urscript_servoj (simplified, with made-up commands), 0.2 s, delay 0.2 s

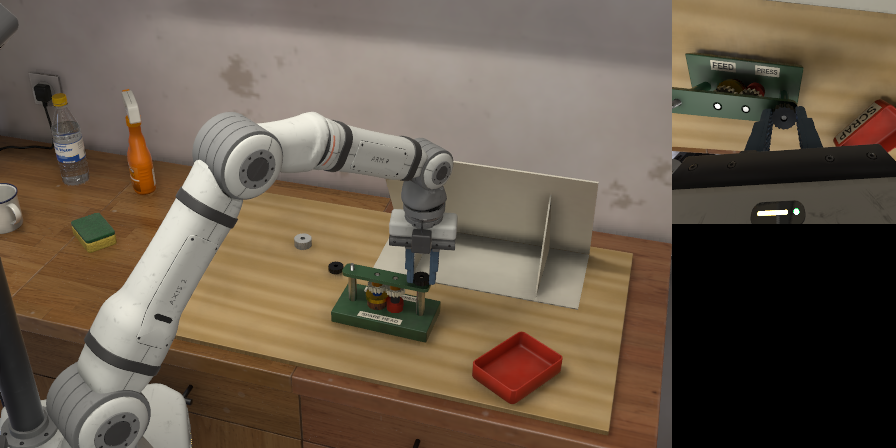R joints -27 35 83 0 62 137, 598 271 123, 0 0 -100, 94 -35 0, 27. Torso joints 518. Base. Camera 230 -961 1077, 15 82 -55, 98 -19 -2
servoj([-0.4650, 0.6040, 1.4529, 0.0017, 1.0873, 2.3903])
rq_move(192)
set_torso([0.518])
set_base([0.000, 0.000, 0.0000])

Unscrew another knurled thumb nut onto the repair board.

servoj([-0.4617, 0.6069, 1.4486, 0.0099, 1.0881, 1.4866])
rq_move(214)
set_base([0.000, 0.000, -0.0001])
